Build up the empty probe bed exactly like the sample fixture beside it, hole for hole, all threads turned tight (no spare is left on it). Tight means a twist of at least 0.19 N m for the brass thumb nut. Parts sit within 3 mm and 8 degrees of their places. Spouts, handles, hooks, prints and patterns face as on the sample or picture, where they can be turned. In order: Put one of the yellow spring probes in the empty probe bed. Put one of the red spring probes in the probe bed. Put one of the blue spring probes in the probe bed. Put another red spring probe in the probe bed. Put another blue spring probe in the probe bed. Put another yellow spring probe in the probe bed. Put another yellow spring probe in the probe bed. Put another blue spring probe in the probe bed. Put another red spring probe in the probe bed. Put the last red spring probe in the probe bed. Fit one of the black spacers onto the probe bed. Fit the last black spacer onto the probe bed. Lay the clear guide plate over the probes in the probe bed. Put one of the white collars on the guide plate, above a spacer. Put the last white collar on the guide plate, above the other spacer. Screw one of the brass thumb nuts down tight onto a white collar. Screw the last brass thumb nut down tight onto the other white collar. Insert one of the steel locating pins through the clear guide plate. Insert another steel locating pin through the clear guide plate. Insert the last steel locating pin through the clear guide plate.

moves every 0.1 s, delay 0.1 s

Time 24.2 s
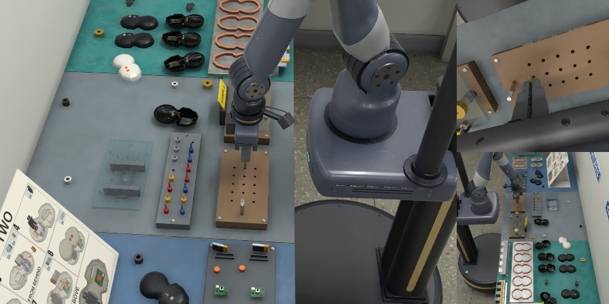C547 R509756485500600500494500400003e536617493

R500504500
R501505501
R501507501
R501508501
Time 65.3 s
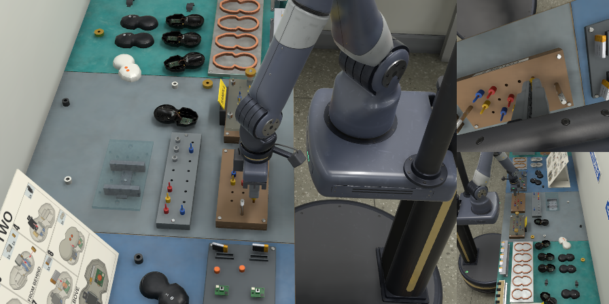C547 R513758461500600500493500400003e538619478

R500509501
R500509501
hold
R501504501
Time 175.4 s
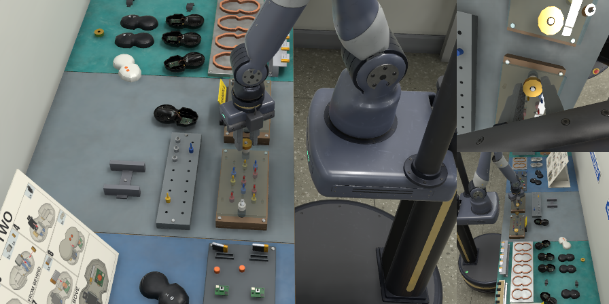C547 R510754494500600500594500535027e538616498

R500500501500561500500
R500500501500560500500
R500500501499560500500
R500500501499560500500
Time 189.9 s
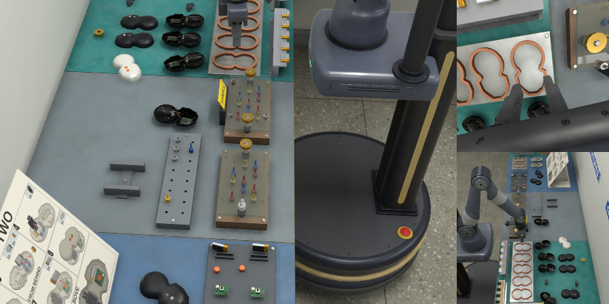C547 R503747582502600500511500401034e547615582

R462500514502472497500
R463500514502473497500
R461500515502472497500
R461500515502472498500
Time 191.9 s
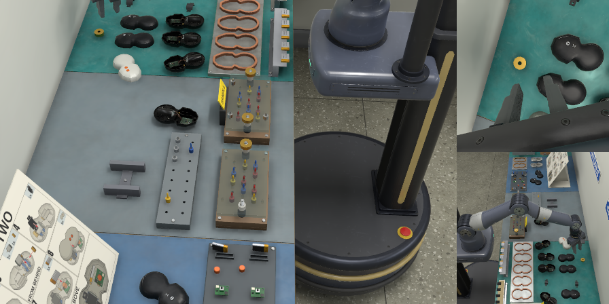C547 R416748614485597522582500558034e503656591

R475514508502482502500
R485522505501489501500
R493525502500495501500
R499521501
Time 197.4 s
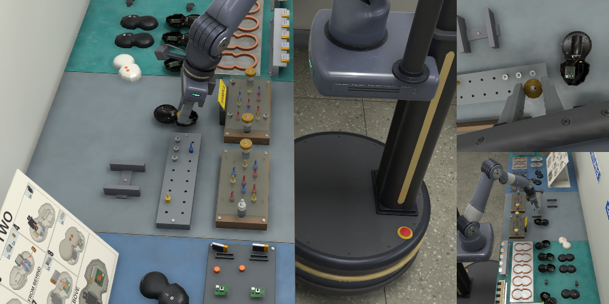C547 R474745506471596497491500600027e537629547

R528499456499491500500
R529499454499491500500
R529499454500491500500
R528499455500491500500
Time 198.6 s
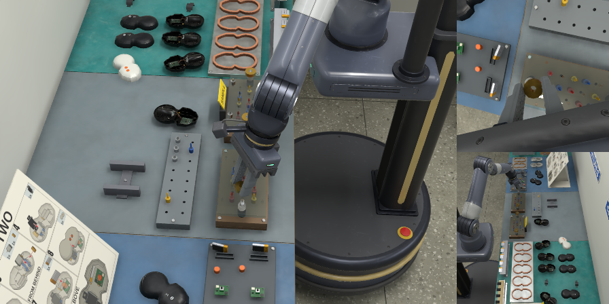C547 R504746455474596487456500590027e552638523

R504507495
R502505499
hold
hold
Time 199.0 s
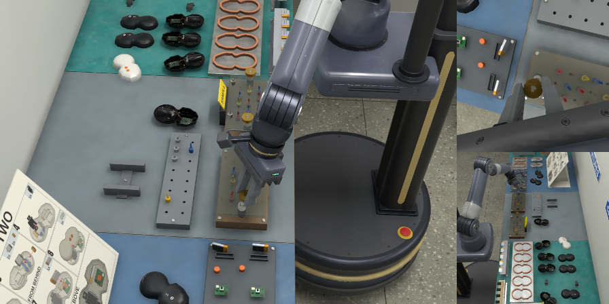C547 R506749452474596487454500589027e552641521

R500499501
hold
hold
hold
R500499501
R500499502
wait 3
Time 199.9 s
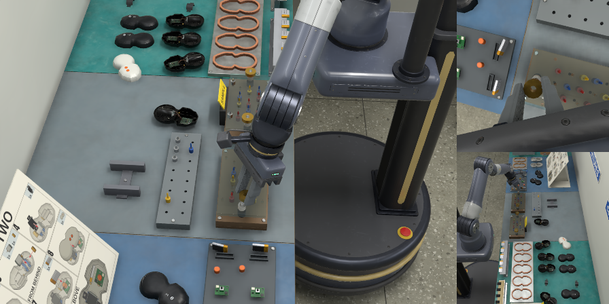C547 R506749453474596487454500589027e552641521

R497499501
R495500501
R496501501
R499502501
R500504501
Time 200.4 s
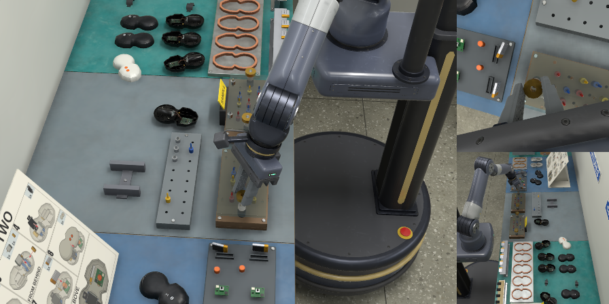C547 R505749453474596487455500589027e551641520

R500506501
R500504501
hold
hold
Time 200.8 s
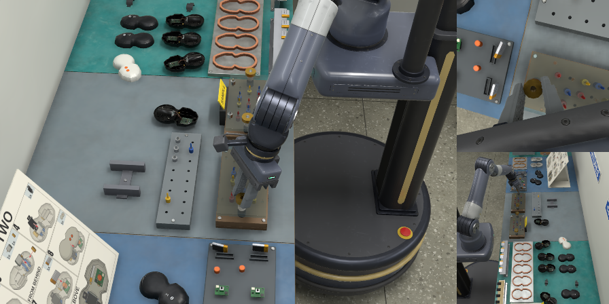C547 R504751453474596487454500589027e551643520

R501501501
R501502501
R501503501
R500502501500500500510
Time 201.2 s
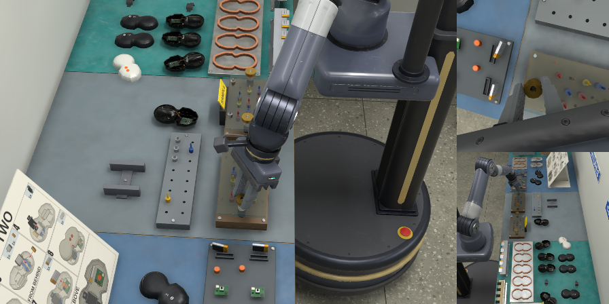C547 R504752453474596487454500589027e551643519

R500501501500500500508
hold
hold
R501499501500499499500
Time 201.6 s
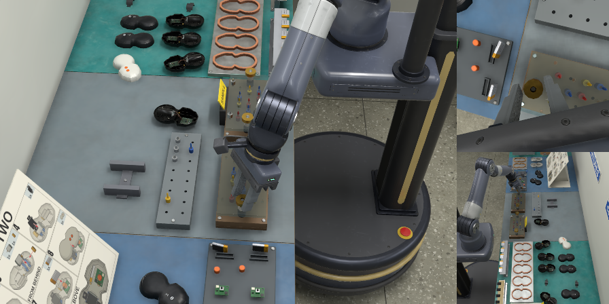C547 R504753453474596487454500589035e551643519

R501499501502494496500
R501499501505488493500
R501500501507483490500
R501500501509481488500
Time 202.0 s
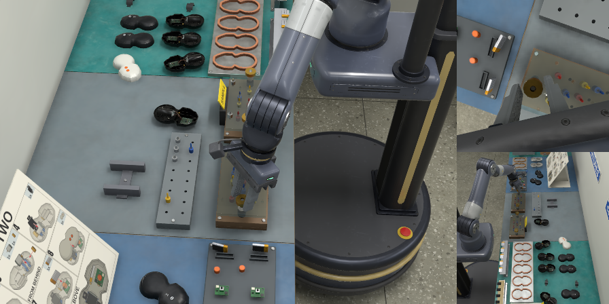C547 R505753453483598489444499583035e549644519

R501501502509482489500
R502500502508485491465
R501499502505491495500
hold
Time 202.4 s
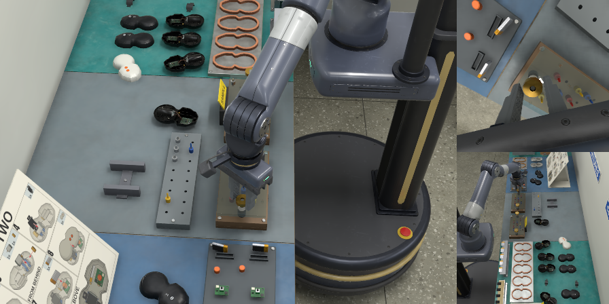C547 R505753453500600499425500566028e544651517

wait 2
R500500501
R500501501500503500500
R500501501500516500500
R500501501500532500500
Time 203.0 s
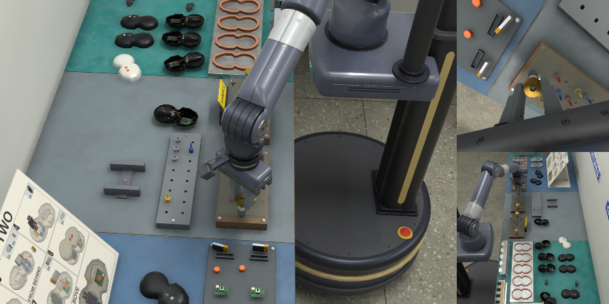C547 R505753453500600500426500567025e544652516

R500501501500547500500
R500501501500556500500
R500501501500559500500
R500501501500560500500
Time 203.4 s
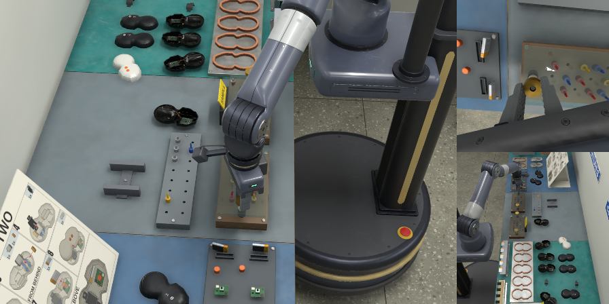C547 R505753453500600500480500598025e544652516

R500501501500561499500
R500501501499560499500
R500501501499560500500
R500501501500561500500
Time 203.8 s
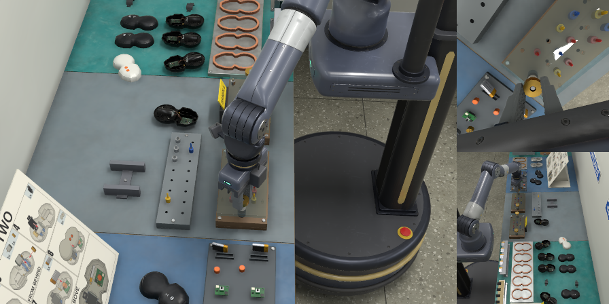C547 R505753453500600500563500577025e544652516

R500501501500559500500
R500501501500559500500
R500501501500560500500
R500501501499561500500
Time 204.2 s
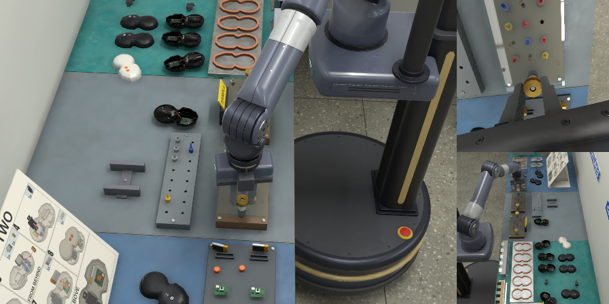C547 R505753453500600500599500510025e544652516

R500500501499561500500
R500500501499560499500
R500500501499561499500
R500500501500560499500
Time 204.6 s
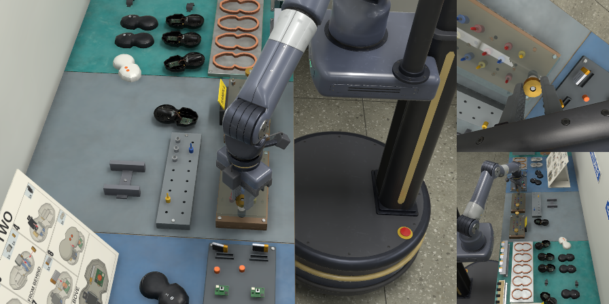C547 R505754453500600500570501429025e544652516

R500500501500559500500
R500500501499559500500
R500500501499559500500
R500500501500559500500
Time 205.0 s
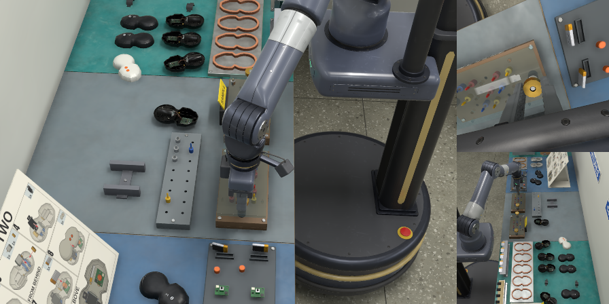C547 R505754453500600500477500403025e544652516

R500500501500560500500
R500500501499560500500
R500500501499558500500
R500500501500558500500
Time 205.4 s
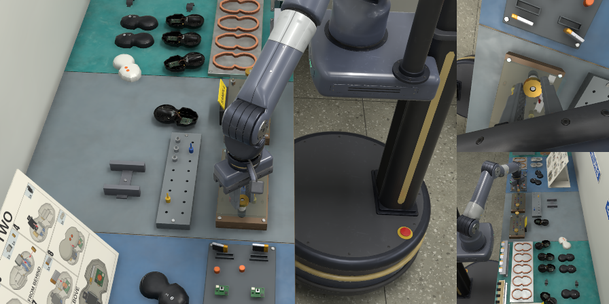C547 R505754453500600500410500457025e544652516

R500500501500551500500
R500500501499540500500
R500500501500523500500
R500500501500508500500
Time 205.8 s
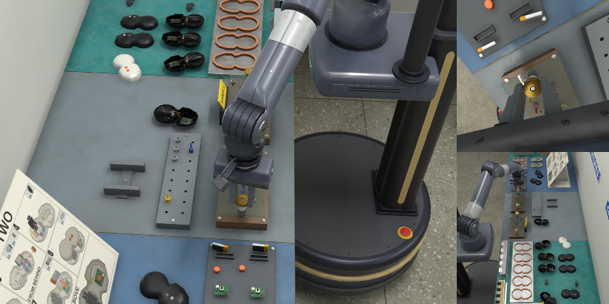C547 R505754453500600500405500531025e544652516

hold
hold
R500500501500500500510
R500500501500500500509
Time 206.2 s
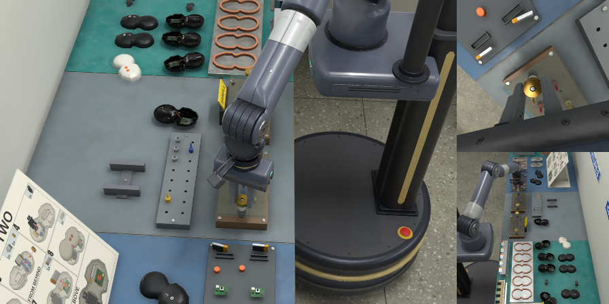C547 R505754453500600500407500538025e544652516

hold
hold
R501499501499491500500
R501499501500475500500
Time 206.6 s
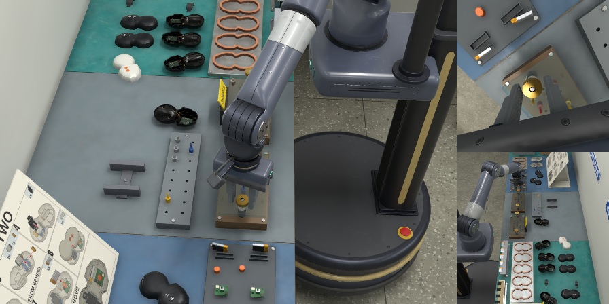C547 R505754453500600500407500538034e544652516

R500499501500460500500
R500499501500449500500
R500499501500443500500
R501499501500439501500
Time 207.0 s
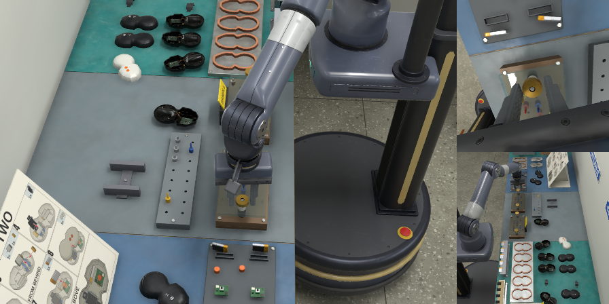C547 R505754453500600500400500495034e543652516

R501499501500441501500
R501499501500441500500
R500499500500440500500
R500499501500440500500
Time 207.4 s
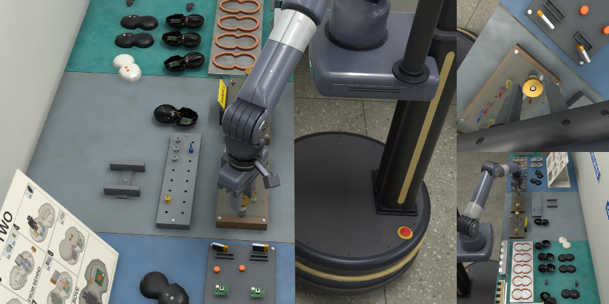C547 R505754453500600500451500413034e544652516

R500499501500439500500
R500499501500439501500
R501499501500440501500
R501499501500441500500
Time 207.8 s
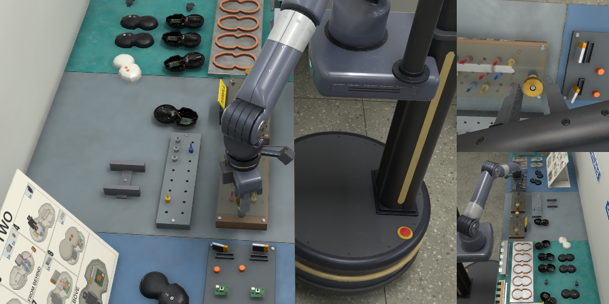C547 R505754453500600500538500408034e544652516

R500499501500440500500
R500499501500440501500
R501499501500440501500
R501499501500441501500
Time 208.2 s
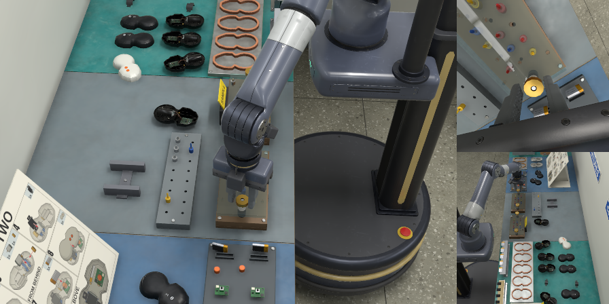C547 R505754453500600500596500472034e544652516

R500499501500441500500
R500499501501441500500
R500499501500440501500
R501499500500441501500
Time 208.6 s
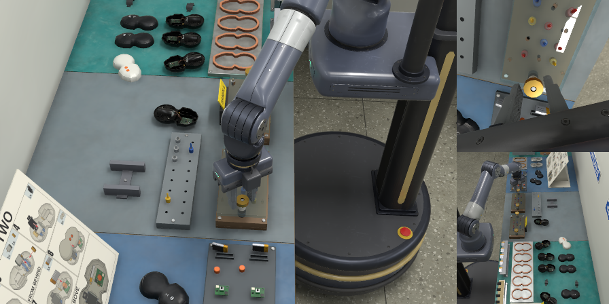C547 R505754453500600500582500557034e543652516

R501499501500440501500
R501499501500440500500
R500499501500439500500
R500499501500440501500
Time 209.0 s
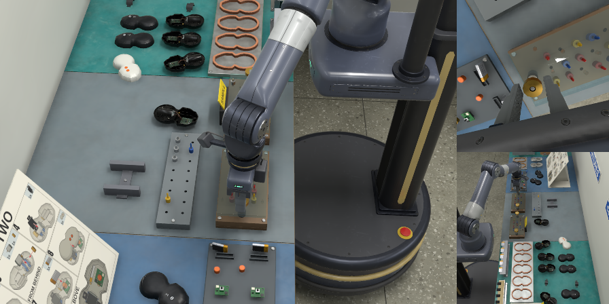C547 R505754453500600500507500600034e544652516

R500499501500445501500
R501499501500452500500
R501499501500468500466
R500499501500485500500
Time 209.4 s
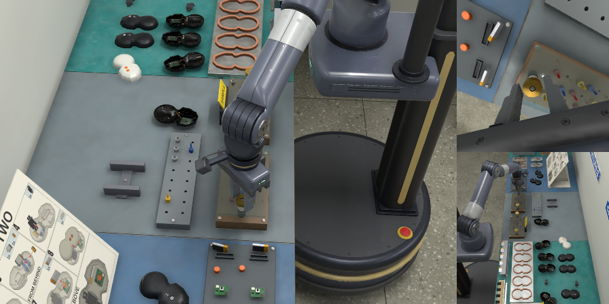C547 R505753453500600500438500579034e544652516

hold
hold
R500499501500509500500
R500499501500525500500
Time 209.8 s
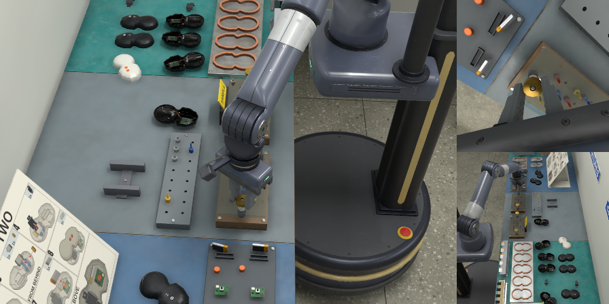C547 R505753453500600500423500563027e544652516

R500499501500541500500
R500500501500552500500
R500500501500557500500
R500500501500560500500
